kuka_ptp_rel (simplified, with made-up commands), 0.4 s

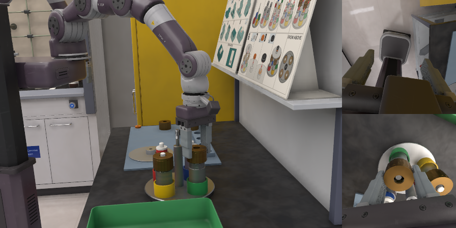R joints 114 67 14 55 0 45 -166, -152 -668 130, 1 1 -100, -79 61 0, 52. L joints -27 35 15 101 0 29 27, 412 3 232, 0 0 -100, 0 -100 0, 94. Torso joints 894. Base. Camera -1024 -873 442, 93 29 -23, 29 -96 -4

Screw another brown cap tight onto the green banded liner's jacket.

R: PTP_REL {A1 -0.16, A2 1.68, A3 -0.31, A4 -1.35, A5 -0.04, A6 0.04, A7 0.18}
R: GRIP(41.6)
L: PTP_REL {A1 -0.19, A2 0.08, A3 -0.06, A4 -0.14, A5 -0.12, A6 0.15, A7 0.29}
